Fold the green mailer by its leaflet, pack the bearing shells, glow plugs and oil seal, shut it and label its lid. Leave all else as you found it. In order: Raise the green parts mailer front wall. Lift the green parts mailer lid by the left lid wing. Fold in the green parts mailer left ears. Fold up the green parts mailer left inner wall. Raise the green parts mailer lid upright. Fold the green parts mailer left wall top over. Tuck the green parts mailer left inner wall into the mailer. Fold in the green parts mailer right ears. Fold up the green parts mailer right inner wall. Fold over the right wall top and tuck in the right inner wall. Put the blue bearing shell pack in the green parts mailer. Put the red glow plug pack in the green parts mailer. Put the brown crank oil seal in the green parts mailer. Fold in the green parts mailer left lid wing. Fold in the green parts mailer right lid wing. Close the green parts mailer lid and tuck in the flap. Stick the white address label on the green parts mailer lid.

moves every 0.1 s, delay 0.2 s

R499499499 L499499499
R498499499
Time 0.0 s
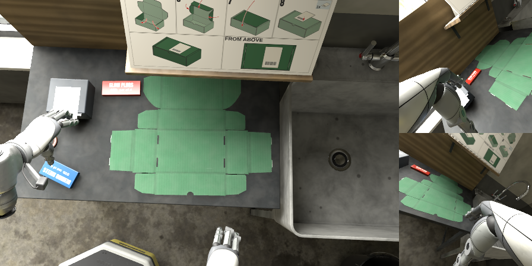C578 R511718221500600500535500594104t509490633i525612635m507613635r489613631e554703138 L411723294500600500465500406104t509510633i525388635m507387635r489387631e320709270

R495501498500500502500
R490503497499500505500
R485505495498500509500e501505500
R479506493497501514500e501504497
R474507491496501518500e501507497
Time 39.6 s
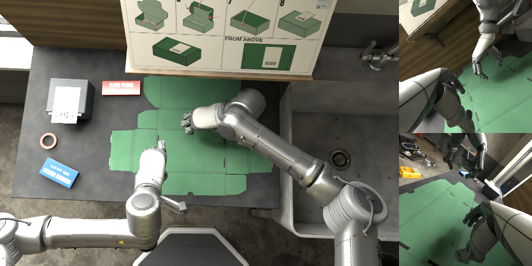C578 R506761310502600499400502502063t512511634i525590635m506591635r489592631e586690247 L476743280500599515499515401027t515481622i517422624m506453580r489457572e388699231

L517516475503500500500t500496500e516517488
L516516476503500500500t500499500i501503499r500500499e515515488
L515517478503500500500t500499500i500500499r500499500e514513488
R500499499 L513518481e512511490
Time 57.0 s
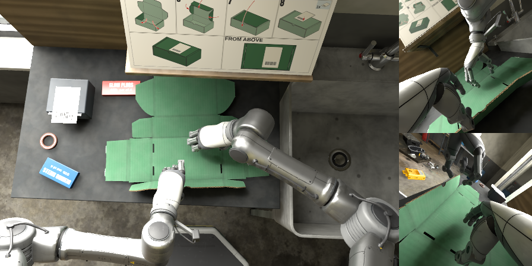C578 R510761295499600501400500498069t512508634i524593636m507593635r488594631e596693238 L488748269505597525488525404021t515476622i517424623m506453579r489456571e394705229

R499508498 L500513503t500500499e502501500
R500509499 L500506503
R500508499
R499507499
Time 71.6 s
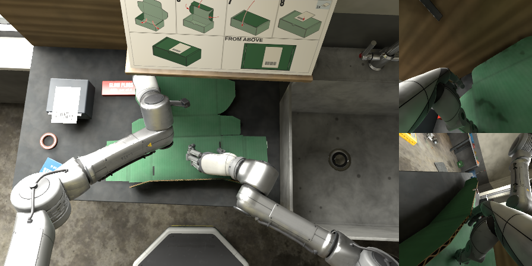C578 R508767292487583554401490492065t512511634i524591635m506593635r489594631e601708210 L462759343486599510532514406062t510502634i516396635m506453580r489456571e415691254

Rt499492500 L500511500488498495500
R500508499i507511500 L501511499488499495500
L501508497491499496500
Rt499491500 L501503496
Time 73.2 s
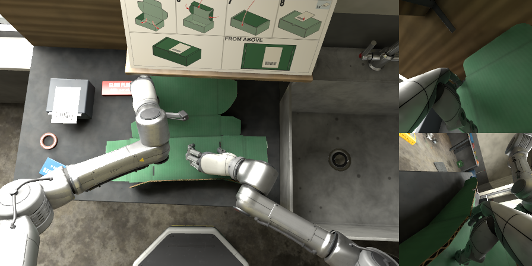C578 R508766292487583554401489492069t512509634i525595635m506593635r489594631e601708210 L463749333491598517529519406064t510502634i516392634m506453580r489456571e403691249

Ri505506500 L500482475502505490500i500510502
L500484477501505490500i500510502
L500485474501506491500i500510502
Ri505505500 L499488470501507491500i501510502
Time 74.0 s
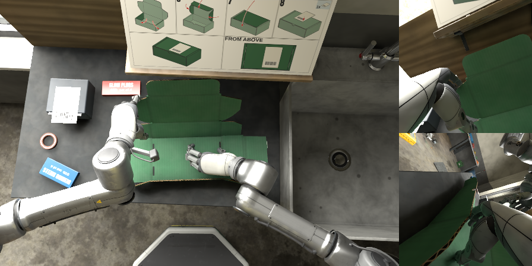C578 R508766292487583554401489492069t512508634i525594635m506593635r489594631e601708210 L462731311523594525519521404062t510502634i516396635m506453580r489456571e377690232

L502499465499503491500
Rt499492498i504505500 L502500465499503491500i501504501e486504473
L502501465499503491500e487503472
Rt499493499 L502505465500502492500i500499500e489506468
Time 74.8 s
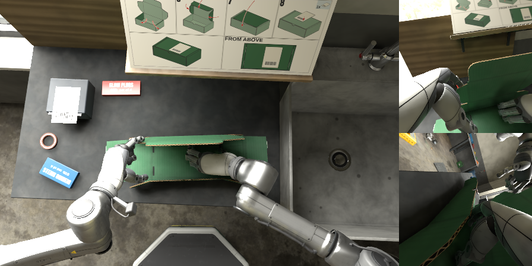C578 R508767292486583554401489492070t512508633i525594635m506593635r489594631e601708211 L464729282547585523515518403060t510502634i516399636m506453580r489456571e364693207

Li500499500
Rt500498500 L500500500
Ri504502500
hold
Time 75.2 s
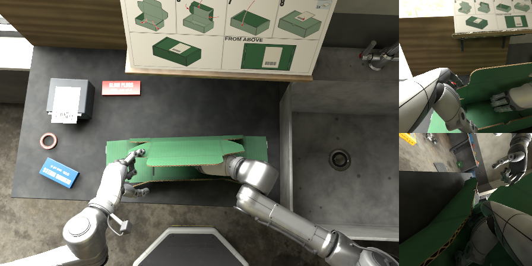C578 R508766292486583554401489492070t512507632i525594636m506593635r489594631e601708211 L464731274552582523514518403061t510502634i516396635m506453580r489456571e363695199

Rt500499501
Ri504501500
hold
Rt500499500
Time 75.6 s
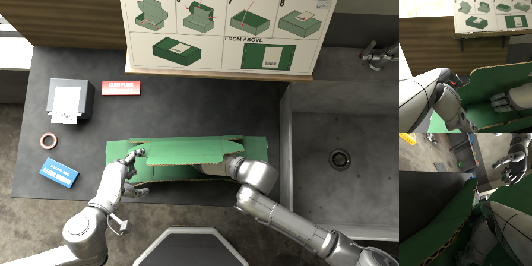C578 R508766292486583554401489492070t512508632i525595636m506593635r489594631e601708211 L464731274552582523514518403062t510502634i517395635m506453580r489456571e362694199

Rt500499500i504500500
Rt500501500 Li499502501
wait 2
Ri504499501
Li500502500
Rt500501501
Ri504498501
hold
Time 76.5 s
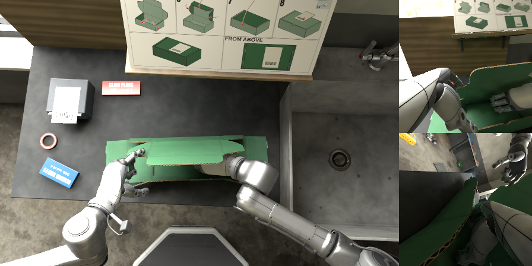C578 R508767292486583554401489492068t512509633i525595635m506593635r489594631e601708211 L464731274552582523514518403062t510502634i516396636m506453580r489456571e362694199

hold
hold
Ri504498500
Ri504497500
Li500501500
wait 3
Rt500500501 L501499499
Ri503496501
Li501502500
hold
Rt500500499
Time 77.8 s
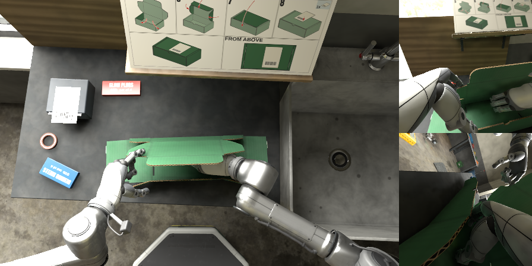C578 R508766291486583554401489492068t512509635i525594635m506593635r489594631e601708211 L464731274552582523514518403062t510502634i516395635m506453580r489456571e363694199

L500499502
L500497513500499503500i500501500
L499495527499498507500t500498500i499502500
L499494541498498509500t501495500e510491544
Ri504496500 L499493549499497510500t501492500e512487549
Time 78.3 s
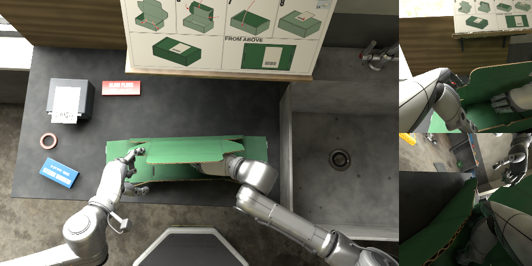C578 R508766291486583554401489492068t512509634i525594636m506593635r489594631e601708211 L464730277551583523514518403061t510502634i517396635m506453580r489456571e363694202

L497497552499496508500t502490498e514489543
L492502551499496504500t502490494e512493530
L476507540501495499500t502490491e499494508
Rt500499500 L461513526502496496500t502490490
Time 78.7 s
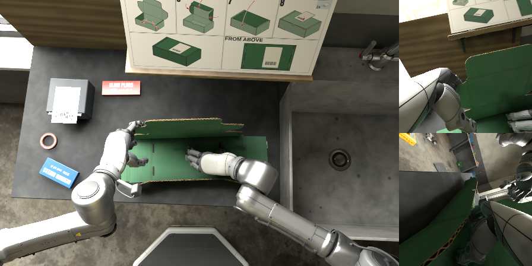C578 R508767292486583554401489492068t512509634i525594635m506593635r489594631e601708211 L463729296539589523516518403053t511494634i516397635m506453580r489456571e368690220

L456523513500499493500t502490494
Ri503495500 L460533504497503491500t500496501i500507501
L473540498494508489500t499491503i501521501m500500498r500500498
Rt500500501i503495501 L486542494492511489500t501481499i503535498m500500496r500500497e493495494
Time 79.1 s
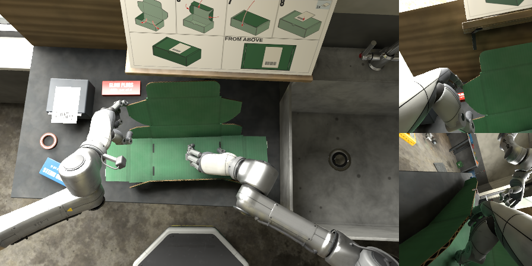C578 R508767292486583554401489492069t512509634i525594635m506593635r489594631e601708211 L450734310542587524521517404039t514481623i516398635m506453580r489456571e365687218

L493539492492511490500t499505498i500497499m500500501r500501500e497494503
L495533492494510491500t499508497i499488499m500500502e500495507
Rt500501500 L496520495496506495500t499508498i499486496r500500502e500497505
L498507497t500503499i500503492e500499502
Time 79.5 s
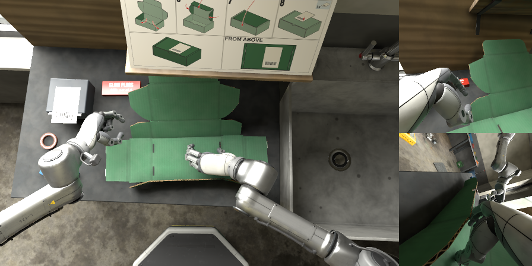C578 R508766291486583554401489492069t512508634i525593635m506593635r489594631e601708211 L444751308557582508509504400014t516468624i518423635m506453578r489456569e362685215

Lt500502499i500509489
L500500499500500500500i500509492
Li500504496
Li500504499
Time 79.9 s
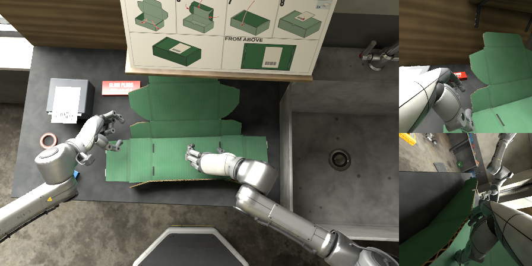C578 R508766291486583554401489492068t512509634i525593636m506593635r489594631e601708211 L443756306561579502503500400029t515479622i517414628m506453580r489456571e362685216

Lt500499500i500504500
Lt500497500
Lt500496500
Rt500500499 Lt500499500
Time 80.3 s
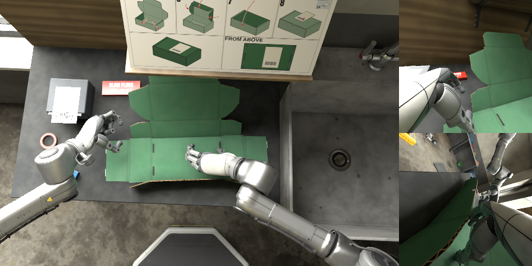C578 R508766291486583554401489492068t512509634i525593636m506593635r489594631e601708211 L442756306561579502503500400028t515481622i517420624m506453580r489456571e362685216

L501506499t500491499i501510497m500500498r500500498
L501518499t500498500i500499500m500500501r500501500
L507525499i500498500m500500501r500500501
L516526498r500500501
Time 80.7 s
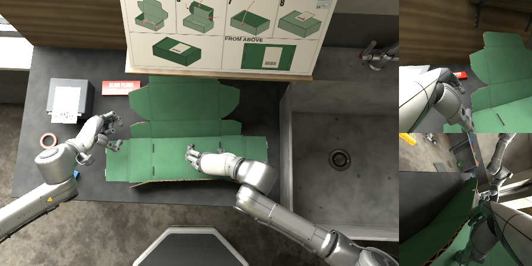C578 R508766291486583554401489492068t512508634i525593636m506593635r489594631e601708211 L442757306561579502503500400022t515477622i517425623m506453580r489456571e362685216

L521520497
Rt500500501 L523512497
L519504491
Ri503495500 L512498482
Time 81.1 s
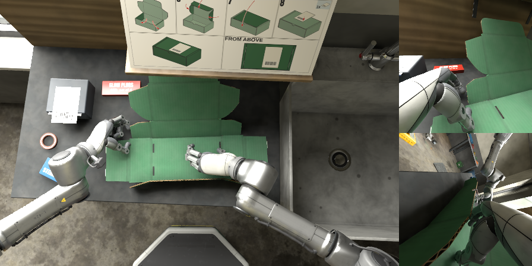C578 R508767291486583554401489492069t512508633i525593636m506593635r489594631e601708211 L448768306562579502503500400022t515476622i517423623m506453581r489457571e369694215

L510492476
L512487475e494501485
Rt500501500 L519486478i500501500e497501491
L524487484e503504497
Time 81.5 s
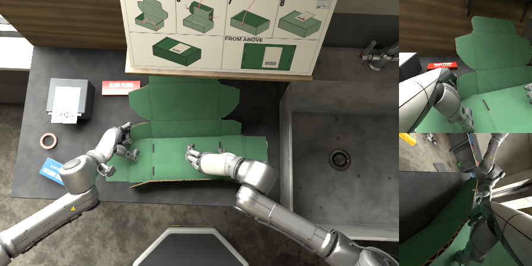C578 R508767292486583554401489492068t512509634i525593635m506593635r489594631e601708211 L453768300561579502503500400022t515476622i517422623m506453581r489457571e370698210

L529491491i500502500e509508503
L531495498e515510508
L529499503i500502500e517510511
L524502507e517509512
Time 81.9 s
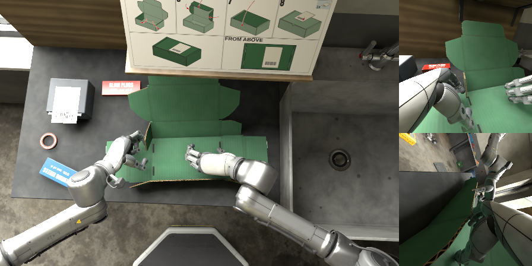C578 R508767291486583554401489492068t512509634i525593635m506593635r489594631e601708211 L463762292561579502504500400022t515476622i517421624m506453581r489457571e371700207

L513504500i500501500e510507503
Ri504495501 L500504485e499504488
L484504477e487498478
L469503479e479492475
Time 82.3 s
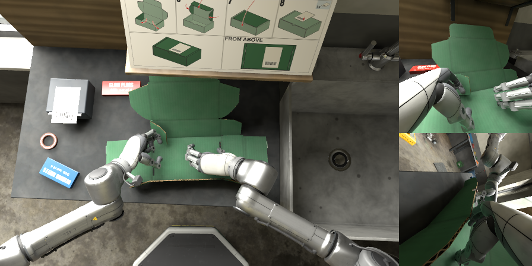C578 R508767292486583554401489492068t512509634i525593635m506593635r489594631e601708211 L472763293561579502503500400021t515476622i517423623m506453581r489457571e377704211

L459504481i500499500e475487474
L456504482e474484474
Rt500500499 L458504478e477484470
L462504471e480486465
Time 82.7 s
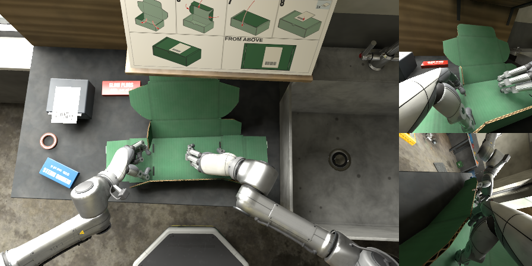C578 R508766291486583554401489492068t512509634i525593636m506593635r489594631e601708211 L463764285561579502503500400021t515476622i517424623m506453581r489457571e369701200

Ri503495500 L480504468e489494466
L502504470e500504473
L518503481e508511486
L524502494e512513500
